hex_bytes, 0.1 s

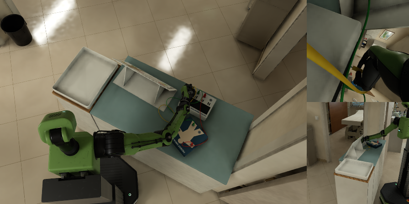R 327 1606 788, 79 30 54, -56 -3 83, 2, tips 16 35 105, 18 58 109, 7 46 62, -10 43 56. Base. Camera 2526, 3 92 39, 100 -3 0

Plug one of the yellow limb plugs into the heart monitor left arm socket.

7C48017F2800800800F23800800800800800800800800800800800800800800800
